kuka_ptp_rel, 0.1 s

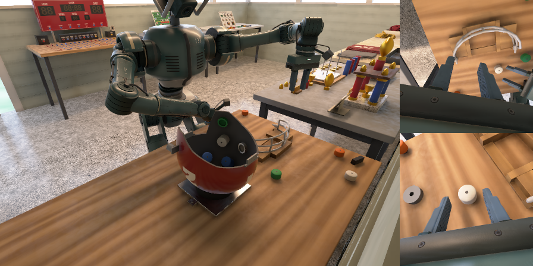R joints 80 20 -113 113 -126 21 -161, 322 120 55, 0 77 -64, 100 1 1, 54. L joints 110 58 -96 96 -78 99 30, 465 308 264, 1 -1 -100, -16 -99 1, 40. Torso joints 321. Base. Camera 1020 -420 556, -75 41 -51, 48 88 0

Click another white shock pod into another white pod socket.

R: PTP_REL {A1 0.11, A2 -1.58, A3 -0.96, A4 -1.32, A5 -1.70, A6 -0.86, A7 2.21}
L: PTP_REL {A1 0.22, A2 -0.12, A3 0.10, A4 -0.16, A5 0.15, A6 0.28, A7 0.00}
SET_torso({t1 -2.3})
